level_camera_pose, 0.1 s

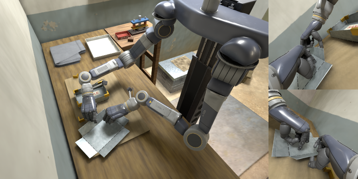R -202 723 458, 18 91 -37, 17 -39 -90, 18, tips 16 23 107, 17 68 108, 6 43 74, -9 40 66, -21 39 60. L -147 738 468, -45 88 -15, 83 48 29, 0, tips 21 -44 81, 17 -50 125, 6 -43 74, -10 -40 67, -22 -38 60. Base. Camera 761, 0 72 69, 100 0 0
R449681364518591463517461410018t500500500i500500500m500500500r500500500l500500500 L463684367455588485583548529000t500500500i500500500m500500500r500500500l500500500 B500500500

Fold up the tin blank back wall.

R451679362521588457515454413003t505509496l501500500 L464690368458590486585544529000t501500500i502511496r500500501
